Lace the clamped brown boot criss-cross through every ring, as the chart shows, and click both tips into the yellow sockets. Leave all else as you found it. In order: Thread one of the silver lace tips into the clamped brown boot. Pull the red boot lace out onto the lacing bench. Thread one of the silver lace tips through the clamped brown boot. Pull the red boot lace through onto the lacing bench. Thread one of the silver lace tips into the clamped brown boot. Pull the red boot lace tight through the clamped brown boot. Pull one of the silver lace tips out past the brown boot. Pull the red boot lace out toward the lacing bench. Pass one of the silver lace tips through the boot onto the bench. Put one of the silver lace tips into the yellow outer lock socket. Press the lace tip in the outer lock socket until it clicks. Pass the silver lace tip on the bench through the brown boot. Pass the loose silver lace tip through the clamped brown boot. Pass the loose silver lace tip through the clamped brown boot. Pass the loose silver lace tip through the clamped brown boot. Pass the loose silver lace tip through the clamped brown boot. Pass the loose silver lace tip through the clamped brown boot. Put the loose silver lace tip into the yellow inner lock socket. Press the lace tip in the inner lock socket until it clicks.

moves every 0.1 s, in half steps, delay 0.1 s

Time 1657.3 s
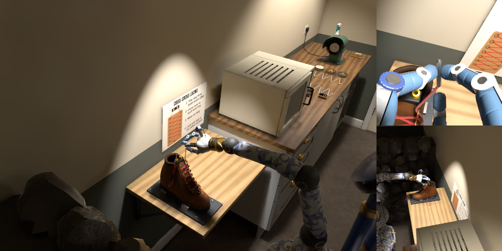C533 R505729568423536553563526573024t500489647i509505647m467520649e620706489

R502458500e500458500
R500450500e500456500
R500444500e500456500
R500450500e500456500
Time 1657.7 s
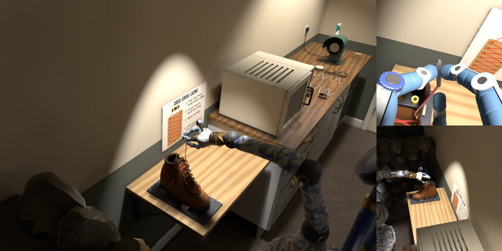C533 R505721568423536553563526573024t500489647i509505647m467520649e620698488

R500452500e500456500
R500454500e500456500
R500458500e500456500
R500460500e500456500
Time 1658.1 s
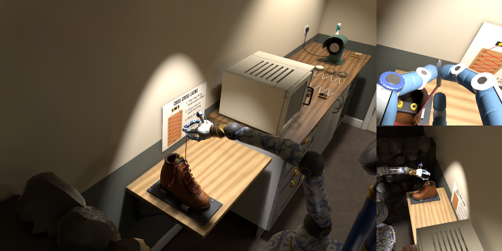C533 R505710568423536553563526573024t500489647i509505647m467520649e620689488

R500456500e500456500
R500456500e500456500
R500456500e500456500
R500454500e500456500
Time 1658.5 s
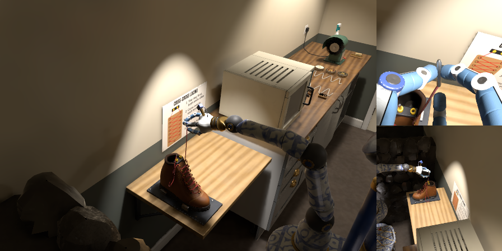C533 R505701568423536553563526573024t500489647i509505647m467520649e620679488

R500456500e500456500
R502458500e500456500
R500458500e500456500
R500454500e500456500
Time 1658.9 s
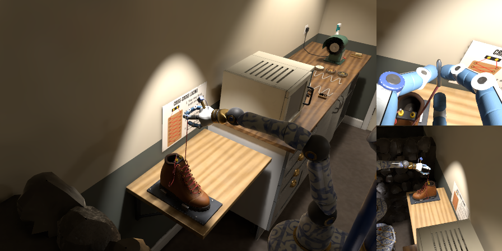C533 R505692568423536553563526573024t500489647i509505647m467520649e620670488

R500456502e500456500
R500456500e500456500
R500456500e500456500
R500456500e500456500
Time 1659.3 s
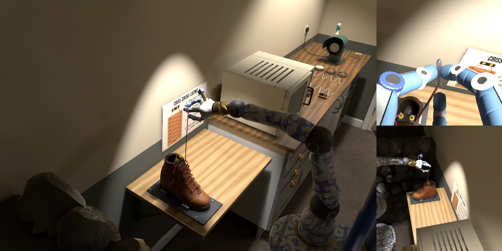C533 R505683568423536553563526573024t500489647i509505647m467520649e620661488

R500456500e500456500
R500458500e500456500
R500462500e500456500
R502472500e500460500
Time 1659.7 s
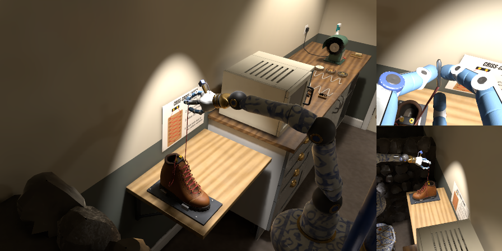C533 R505674568423536553563526573024t500489647i509505647m467520649e620652488

R500482500e500474500
R500492500
hold
hold
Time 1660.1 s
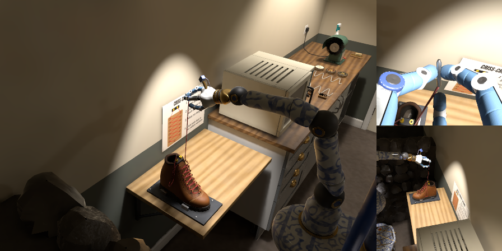C533 R505670568423536553563526573024t500489647i509505647m467520649e620646488

hold
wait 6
R500496502
R502488508497502503500
R503476514494504508500
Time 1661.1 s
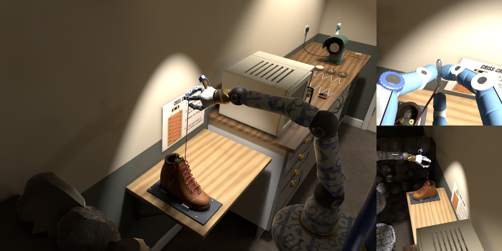C533 R505670568423536553563526573024t500489647i509505647m467520649e620646488

R504456526491506514500
R506442536490508519500
R505434540488508519500
R505432540486508520500
